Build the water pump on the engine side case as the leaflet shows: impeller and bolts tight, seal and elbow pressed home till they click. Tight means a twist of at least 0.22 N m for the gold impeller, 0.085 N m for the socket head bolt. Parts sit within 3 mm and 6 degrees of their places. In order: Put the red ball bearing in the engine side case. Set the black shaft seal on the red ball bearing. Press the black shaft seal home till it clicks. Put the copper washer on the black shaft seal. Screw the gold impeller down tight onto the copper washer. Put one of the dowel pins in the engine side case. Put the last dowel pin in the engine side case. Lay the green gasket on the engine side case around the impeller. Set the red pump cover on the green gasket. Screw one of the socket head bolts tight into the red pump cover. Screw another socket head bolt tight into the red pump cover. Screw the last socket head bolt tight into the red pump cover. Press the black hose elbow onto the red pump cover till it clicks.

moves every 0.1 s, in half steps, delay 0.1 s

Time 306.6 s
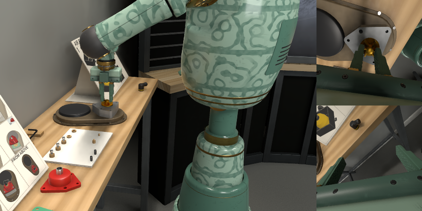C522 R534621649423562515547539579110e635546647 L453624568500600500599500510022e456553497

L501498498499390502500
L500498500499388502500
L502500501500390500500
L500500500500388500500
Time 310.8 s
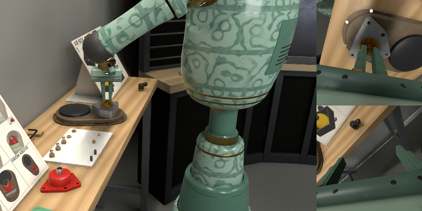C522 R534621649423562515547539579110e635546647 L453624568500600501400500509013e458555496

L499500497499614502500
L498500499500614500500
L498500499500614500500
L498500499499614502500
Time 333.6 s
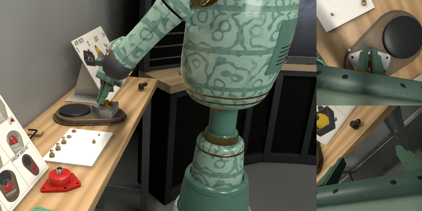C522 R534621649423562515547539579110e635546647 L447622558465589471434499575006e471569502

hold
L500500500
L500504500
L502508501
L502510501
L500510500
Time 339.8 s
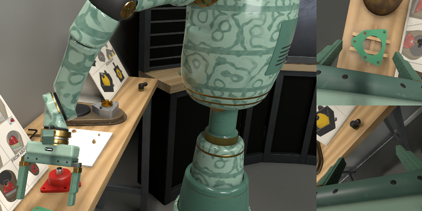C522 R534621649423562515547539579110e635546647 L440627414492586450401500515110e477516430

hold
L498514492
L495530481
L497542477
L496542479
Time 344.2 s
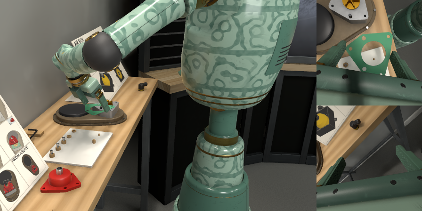C522 R534621649423562515547539579110e635546647 L450617540526586544587499450096e468551454

L509506596503442502500
L508514570502460501500
L505518542501480503500
L502514520501492503500
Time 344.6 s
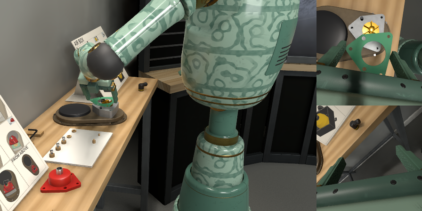C522 R534621649423562515547539579110e635546647 L451619557509586550599500483096e469558462

hold
hold
hold
L498502527
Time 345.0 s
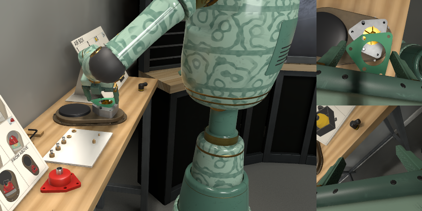C522 R534621649423562515547539579110e635546647 L451620558507586551599500485096e469559463

L497508552
L500516556
L499522541501502503500
L500516521
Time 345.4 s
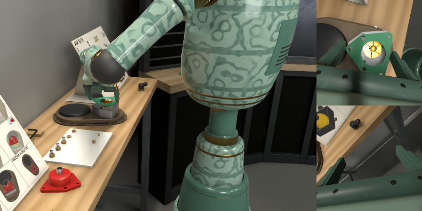C522 R534621649423562515547539579110e635546647 L451623568507586551599501485096e469564472

hold
hold
hold
L500504500499498497500
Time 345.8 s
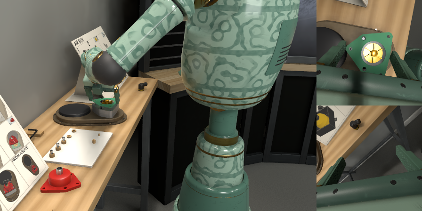C522 R534621649423562515547539579110e635546647 L451624569507586551599502484096e469564473

L500508500500496496500
L500508500
L500508500
L500508500
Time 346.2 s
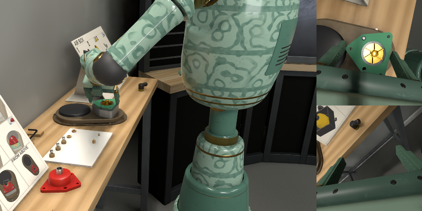C522 R534621649423562515547539579110e635546647 L450626569508586551599500486096e469565473

L501508498
hold
hold
hold
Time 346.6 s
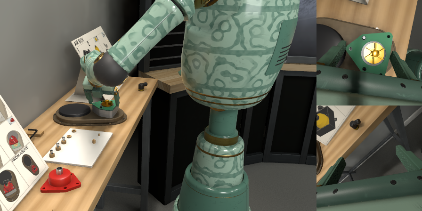C522 R534621649423562515547539579110e635546647 L451627569508586551599500486096e470565474

hold
hold
L500500500500500500512
hold
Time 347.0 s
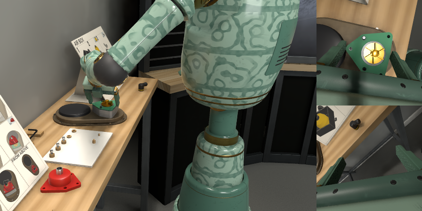C522 R534621649423562515547539579110e635546647 L451627569508586551599500486108e470565474

hold
hold
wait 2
L501468494500504500500
L499440481500512500470
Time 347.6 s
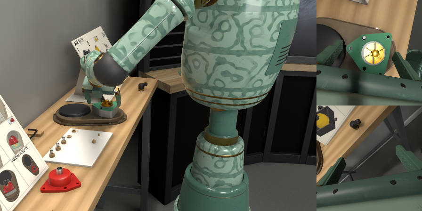C522 R534621649423562515547539579110e635546647 L451625569508586551599499485108e469564473

L497444450500542500500e477462468
L495464421498574499500e477458468
L493482401498592499500e479460476
L492492395500596500500
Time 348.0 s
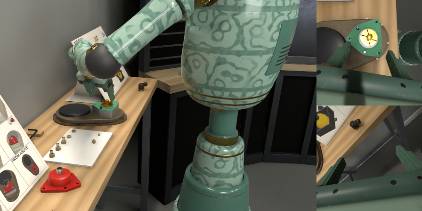C522 R534621649423562515547539579110e635546647 L450616554528586542583500445078e465556467

L495498393500596500500
L495500393500596500500
L492500391498596499500
L490502390498596499500
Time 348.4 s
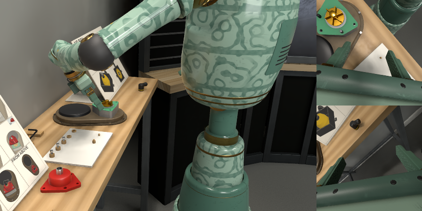C522 R534621649423562515547539579110e635546646 L449617532548587515529500404078e462551465

L489502392499594502500
L488500391499596502500
L488500391497596501500
L486502390497596501500e510494471
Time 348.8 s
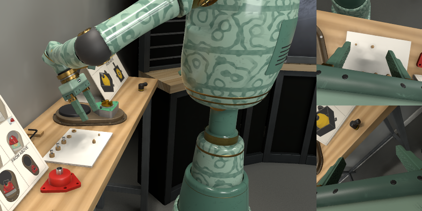C522 R534621649423562515547539579110e635546646 L447617510545587482462500407078e461548462

L483502390498596499500e517494459
L483502390500596500500e523490449
L484500393500596500500e529482438
L483500395499594502500
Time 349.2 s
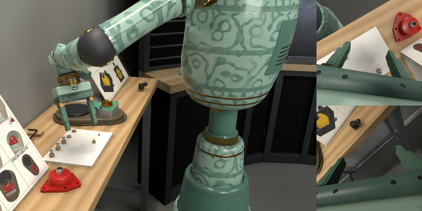C522 R534621649423562515547539579110e635546647 L444617488523588458412500452078e466546452

L483502395499594502500
L483504398500592500500
L483510402500592500500
L484516412500588500500
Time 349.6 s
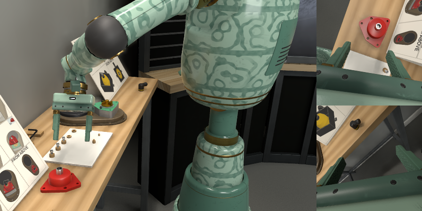C522 R534621649423562515547539579110e635546647 L440619466491588453401499517078e473534437

L489526440500562500500
L495530469500532500500
L498522487500512500500
hold
